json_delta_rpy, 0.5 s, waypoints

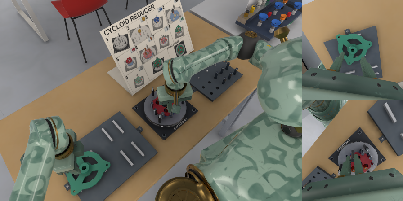R 388 58 97, 0 0 -100, 29 96 0, 11. L 357 430 116, 1 0 -100, 96 -29 1, 50. Base. Camera 66 308 754, 50 -25 -83, -48 -88 -2

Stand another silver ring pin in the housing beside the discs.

{"right": {"position": {"x": -0.1, "y": 0.2, "z": -27.6}, "grip": 0.07}, "left": {"position": {"x": 0.9, "y": -0.2, "z": -0.3}}, "base": {"forward": 0.1, "left": 0.2, "turn_left": 0.0}}
